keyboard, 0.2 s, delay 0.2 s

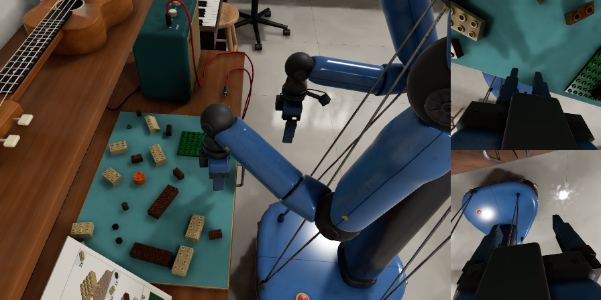R 200 769 761, 0 100 0, 8 0 100, 94. L -11 754 545, 0 100 0, -10 0 100, 29. Base. Camera 1510, 1 76 65, 100 -1 0

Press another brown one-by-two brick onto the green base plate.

L> a2 r2 s48 q3
